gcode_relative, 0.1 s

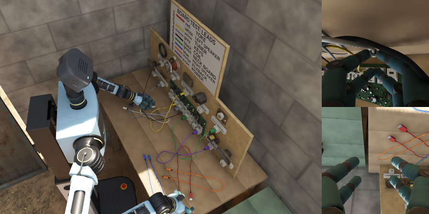R 408 -384 206, 54 20 -82, -34 94 0, 50, tips 19 -33 131, 19 33 131, -19 33 131, -19 -33 131. L 417 369 35, 83 -18 -53, 21 98 0, 8, tips 18 10 131, 19 -15 132, -19 -8 132, -19 4 133. Base. Camera 218 -777 1318, 15 65 -75, 97 -22 0

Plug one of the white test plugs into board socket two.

T1 G91 G1 X0.0 Y0.0 Z0.0 A0.0 B0.0 C0.0 S50.5
T2 G91 G1 X-7.8 Y-2.3 Z3.7 A0.0 B0.0 C0.0 S0.0
T2 M100 (thumb) 0.0 -1.3 -0.7
T2 M100 (index) 0.0 1.0 0.0
T2 M100 (middle) 0.0 1.0 -0.5
